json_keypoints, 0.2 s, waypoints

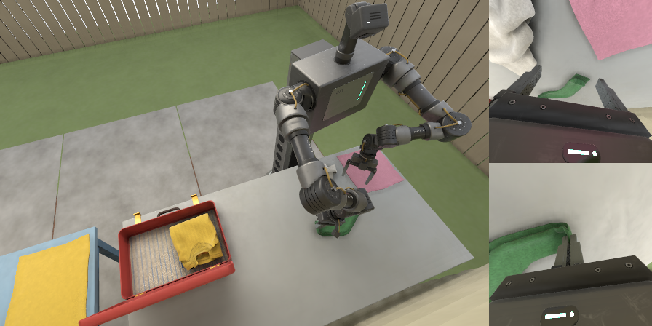R 431 -273 44, -15 -27 -95, -45 -84 31, 3. L 335 18 100, 21 -31 -93, 82 57 -1, 104. Base. Camera 626 -744 1146, -51 26 -82, 49 87 -3
{"right": {"points": [448.3, -240.9, 158.0, 435.9, -263.3, 40.2, 425.3, -282.9, 47.4]}, "left": {"points": [310.6, 55.4, 211.7, 386.3, 53.6, 99.8, 284.4, -16.9, 100.7]}, "base": [0.0, 0.0, 0.000]}

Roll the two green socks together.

{"right": {"points": [458.9, -220.1, 153.0, 439.1, -257.6, 40.1, 429.6, -275.2, 49.9]}, "left": {"points": [309.3, 55.6, 211.9, 386.1, 53.9, 100.8, 284.5, -17.1, 100.8]}, "base": [0.1, 0.0, 0.000]}
